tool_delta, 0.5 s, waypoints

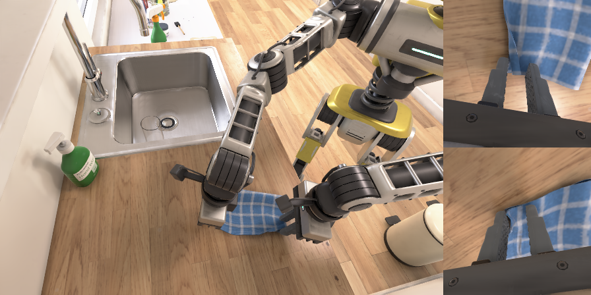R -6 538 206, -17 99 2, 12 0 99, 22. L 180 538 183, -26 97 3, 12 0 99, 22. Camera 1471, 4 80 60, 100 -5 0

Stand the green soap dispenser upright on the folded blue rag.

R506500464500500500548 L509500465500500500548
